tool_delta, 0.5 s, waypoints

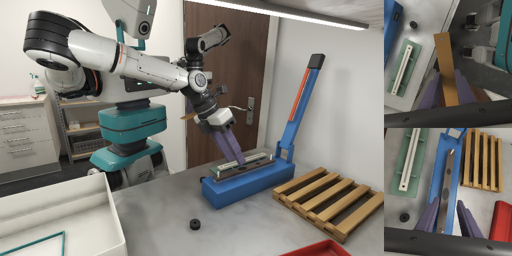R 128 273 529, 49 87 1, 46 -25 -85, 42. L 11 191 788, 0 100 0, -88 0 47, 31. Base. Camera 398, 0 31 95, 100 1 0

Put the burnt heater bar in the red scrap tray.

R485492525500500500486 L500500500500500500492 B500500500
